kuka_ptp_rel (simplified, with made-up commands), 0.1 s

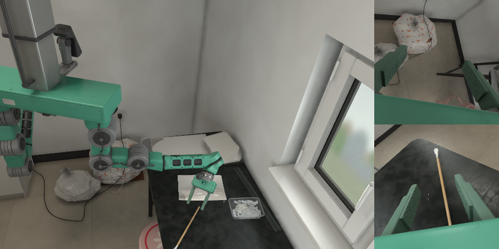R joints 72 -7 81 15 57 161 39, -32 -678 111, -81 22 -54, 26 96 0, 63. L joints 20 -14 6 131 67 -106 -152, 452 264 145, 66 -34 -67, -7 -92 39, 104. Torso joints 221. Base. Camera -948 -721 1264, 80 10 -59, 18 -98 8

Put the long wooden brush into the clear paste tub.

R: PTP_REL {A1 0.40, A2 -0.78, A3 -1.60, A4 2.17, A5 1.25, A6 -1.36, A7 1.20}
R: GRIP(55.7)
L: PTP_REL {A1 0.07, A2 -0.02, A3 0.02, A4 0.01, A5 0.06, A6 -0.08, A7 -0.01}
